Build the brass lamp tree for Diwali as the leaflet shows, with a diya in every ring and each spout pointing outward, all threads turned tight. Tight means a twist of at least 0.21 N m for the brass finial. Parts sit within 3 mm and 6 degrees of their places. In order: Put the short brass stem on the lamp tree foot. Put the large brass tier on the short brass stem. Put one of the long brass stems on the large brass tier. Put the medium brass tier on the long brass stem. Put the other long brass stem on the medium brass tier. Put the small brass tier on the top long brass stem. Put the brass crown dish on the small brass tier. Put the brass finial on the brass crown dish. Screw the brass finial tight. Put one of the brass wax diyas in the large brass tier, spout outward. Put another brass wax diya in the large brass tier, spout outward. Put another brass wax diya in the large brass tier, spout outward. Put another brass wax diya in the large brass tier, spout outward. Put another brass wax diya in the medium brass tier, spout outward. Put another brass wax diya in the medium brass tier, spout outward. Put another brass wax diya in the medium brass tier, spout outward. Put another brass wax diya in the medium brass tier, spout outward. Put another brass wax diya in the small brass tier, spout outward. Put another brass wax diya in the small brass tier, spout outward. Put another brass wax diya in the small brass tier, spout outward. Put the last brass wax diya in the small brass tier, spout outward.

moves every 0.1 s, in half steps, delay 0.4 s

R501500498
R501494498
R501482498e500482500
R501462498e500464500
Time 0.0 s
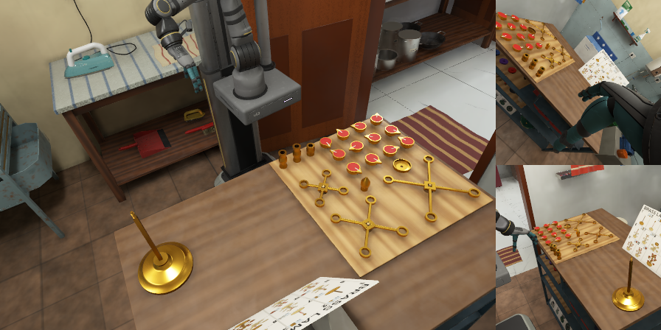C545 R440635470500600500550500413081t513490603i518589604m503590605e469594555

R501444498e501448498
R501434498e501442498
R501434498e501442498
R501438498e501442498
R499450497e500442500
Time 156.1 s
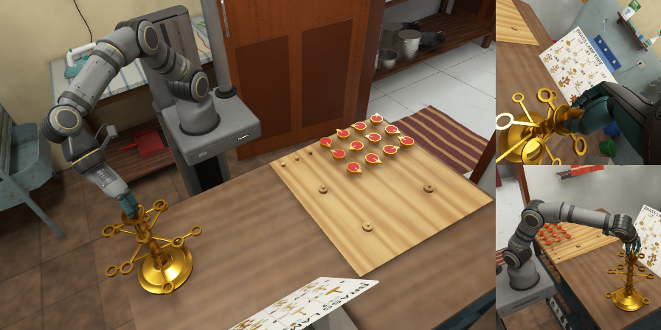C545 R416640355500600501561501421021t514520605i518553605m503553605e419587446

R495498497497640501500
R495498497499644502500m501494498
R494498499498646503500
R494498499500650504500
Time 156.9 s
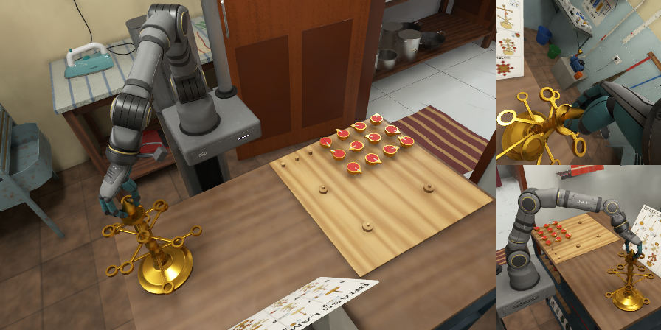C545 R416640354502600501425502434021t514521605i518554605m503554605e439582452

R501500503502568501500t502509498i500495499m500497499
R501498503t501501500i500499500m500499500
R500498500503496499500t501499500i500501500m500501500
R501498498500442500500t500498500i500501500m500501500
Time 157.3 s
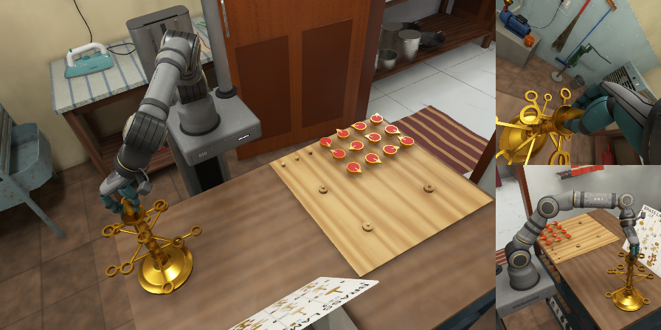C545 R415640354500600499400500505021t513520605i518553605m504554605e447593436

R501500498500396500500t500498500i500502500m500502500
R503500499500364500500t500498500i500503500m500503500
R504502500500352500500t500496500i500507500m500506500
R506502501500346500500t500497499
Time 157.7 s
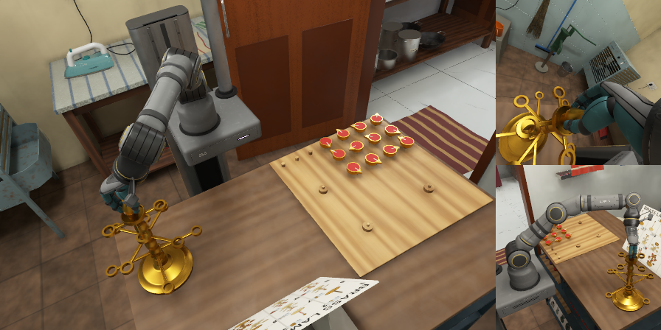C545 R415640355500600500403500525023t513519605i518554606m503555606e446601429

R506500501500346500500t499499499
R506500501500350500500t499502500
R503498502497354501500e434480543
R500496500496356500500t500502500m500500499e429492519
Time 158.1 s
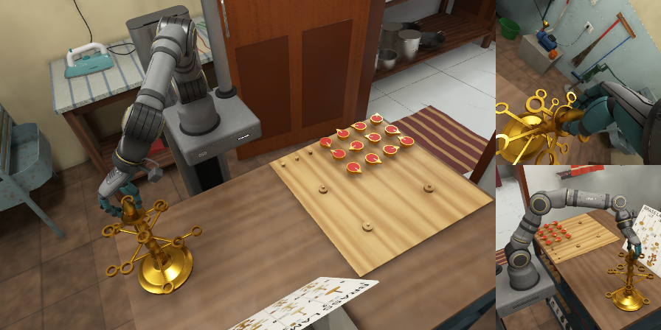C545 R415640354501600500410501457032t513515605i518559606m503560606e445587443

R500494500496356500500
R498494499497352498500
R501494498497348498500t500504500i500495500m500497500
R501494498496346495500t500505500i500494499m500496500
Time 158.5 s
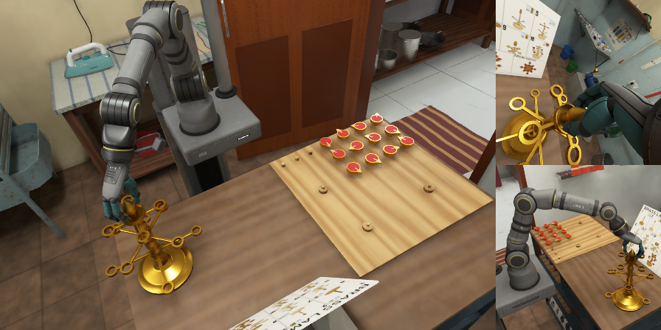C545 R416640355501600502459502409034t513516605i518562606m503562606e436580455

R501496498496354495500i500493499m500496500
R498496499497394494500t500499500i500494500m500495500
Rm500496500
R497500501499474497500i499500500m500496500
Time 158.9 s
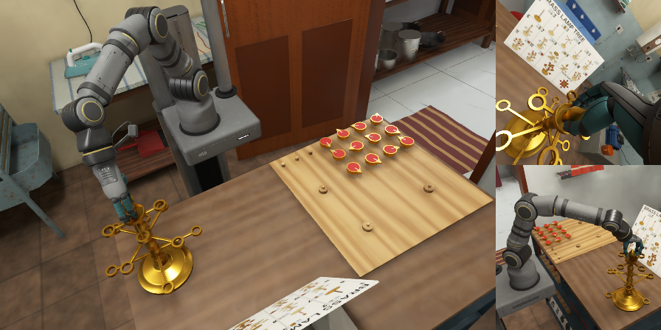C545 R416640355498600502543503410029t513518604i518559606m503560605e426582452

R499500502i500501499m500495500
hold
Rt500505499i500495499m500500499
R500500500500510500500t500510499i500492499m500498499
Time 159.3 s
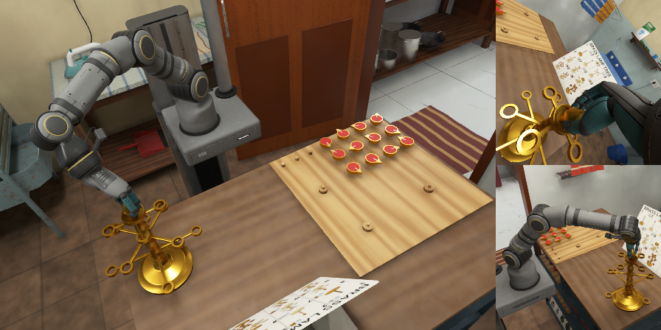C545 R416640355500600500583500445025t514517605i518554606m503555605e417590442

R501500498500548500500t500511498
R499500497500590500500m500497499
R499500497500624500500i499493498
R499500497500640500500
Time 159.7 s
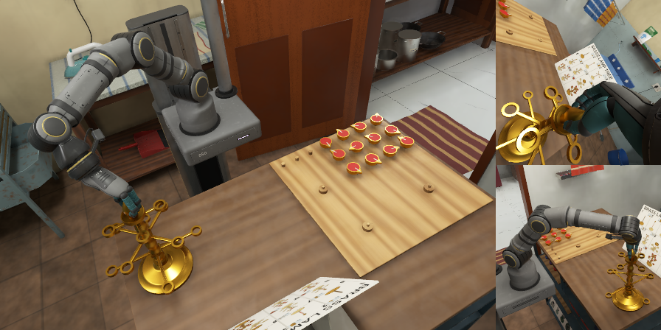C545 R416640355500600500585500447023t513518604i518554605m503554605e416591441

R498500496500644500500t502510498
R498500496497636501500t502512497i499492497m501496498
R498498496496600500500t502513497i499490497m501495498
hold
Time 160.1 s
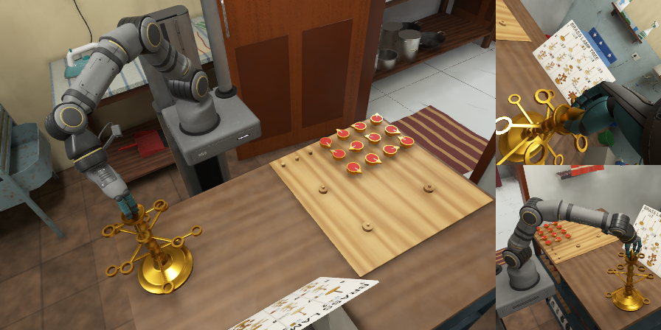C545 R416640355500600500561501421022t512519605i518553605m503553605e421585448

R499498497497524501500
Rt502511498i500492498m500496499
Rt502509498i500493498m500497499
hold
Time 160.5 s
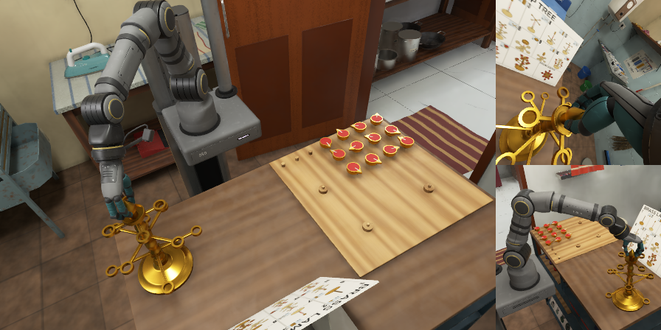C545 R416640355500600501494501400022t513520604i518554605m504554605e430580456

hold
Ri499494498
hold
R500500500
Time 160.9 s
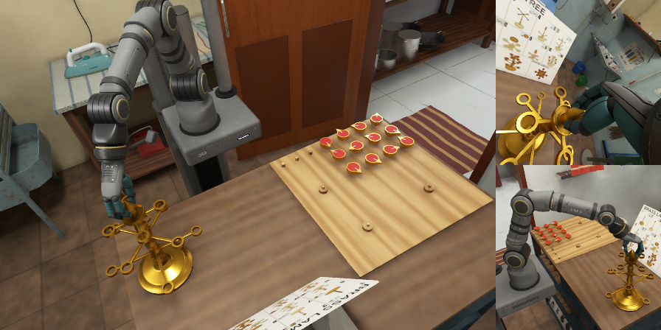C545 R416640354500600500483500401022t513519605i518553605m504553605e432580457

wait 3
R497502501501542498500e525502496
R497502501503584499500
R498502499503622499500
R498500499501638503500t502510498i499491498
R496500500498646503500t502511498i499490497
R496500500497650505500t502513497i499489497m500496499
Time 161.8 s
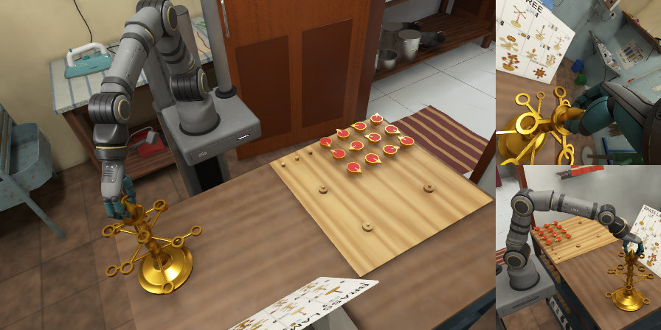C545 R416640354500600500476500403022t513519604i518554605m504553605e432580457

R497500501498650503500
R497500501500646504500i499490497
R499500502501620503500
R499502502502586501500t501511498i500493498m500498499
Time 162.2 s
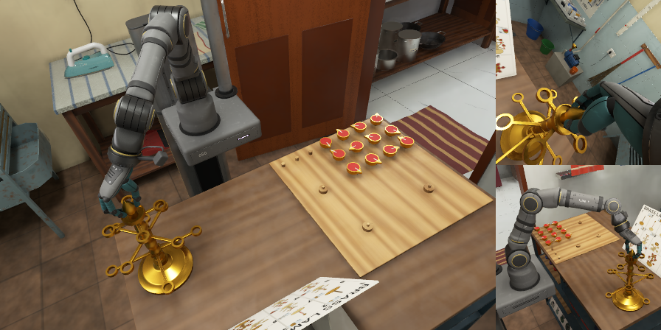C545 R415640354502600501418502442022t514519604i518554605m504553605e440583451

R499500502502550501500t501504499i500497499m500499499
R499500502500520500500t501499500i500501500m500500499
R500500500500470500500t501499500m500501500
R501500498501418498500t501498500i500502500m500502500
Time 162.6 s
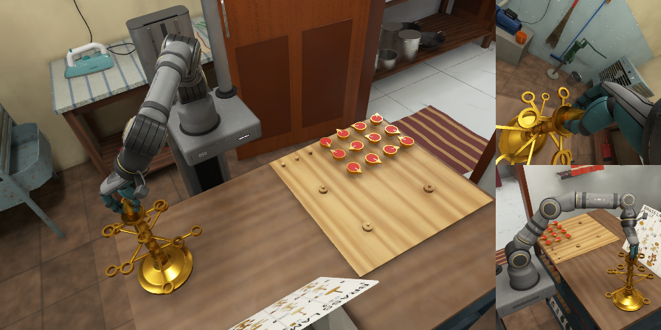C545 R415640355500600499401500511021t513519604i517553605m503553605e447595435

R501500498501378498500t501498500i500502500m500503500
R503500499500356500500t500496500i500506500m500506500
R504502500500348500500t500497500i500506500m500506500
R506502501500346500500
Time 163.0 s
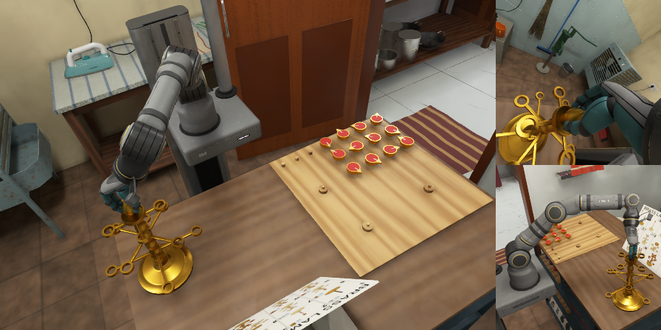C545 R415640355500600500402500518025t513517604i518554606m503554605e446600430

R506500501500350500500t500501500
R504498500497354501500t500503500
R503496499496356500500e431486532
R500496500496356500500
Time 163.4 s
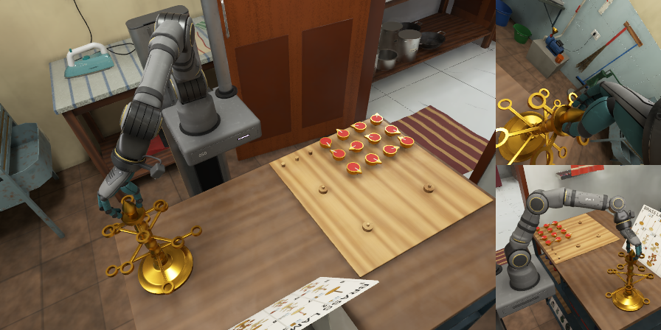C545 R415640354501600501415501448034t513514604i518560606m503560605e444586446

R498494499497354498500
R499492497497350498500i500498500
R501494498496346495500t499505500i500494500m500495500
R501494498496346495500
